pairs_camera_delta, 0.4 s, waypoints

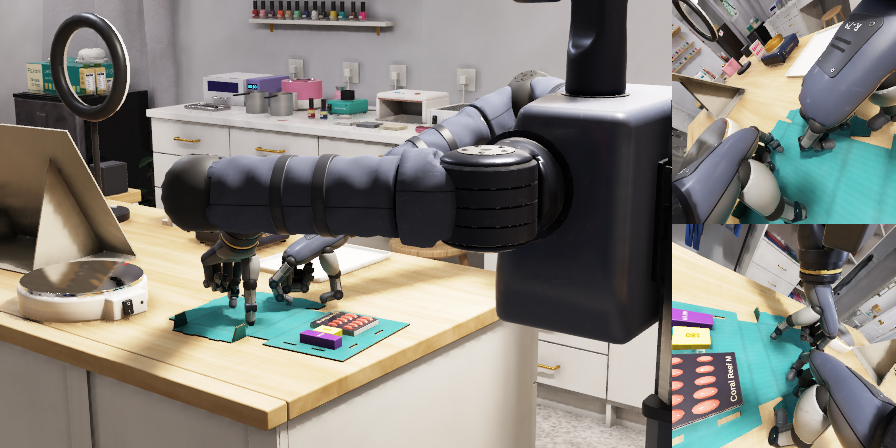R -47 131 1760, -4 97 22, -98 1 -20, 26, tips 15 19 106, 16 76 108, 6 43 75, -10 40 66, -21 39 60. L -149 132 1727, 1 97 24, 38 21 -90, 53, tips 15 1 125, 15 -92 126, 6 -44 74, -10 -40 66, -22 -39 60. Base. Camera 538, -2 -97 -23

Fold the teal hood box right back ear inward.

R: position x=+0 y=+16 z=+4 rotation rx=-0.2 ry=-0.1 rz=-0.3 grip=+1 thumb thumb_x=+1 thumb_y=-1 thumb_z=+0 index index_x=+0 index_y=+0 index_z=+0 middle middle_x=+0 middle_y=+0 middle_z=+0 ring ring_x=+0 ring_y=+1 ring_z=+0 little little_x=+0 little_y=+0 little_z=+0 | L: position x=+0 y=+23 z=+3 rotation rx=-1.3 ry=+0.3 rz=-0.4 grip=-15 thumb thumb_x=+1 thumb_y=-13 thumb_z=+1 index index_x=+1 index_y=+10 index_z=+1 middle middle_x=+0 middle_y=+0 middle_z=-2 ring ring_x=+0 ring_y=+0 ring_z=-3 little little_x=+1 little_y=-1 little_z=-4 | base forward=+0 left=+0 turn_left=+0.0
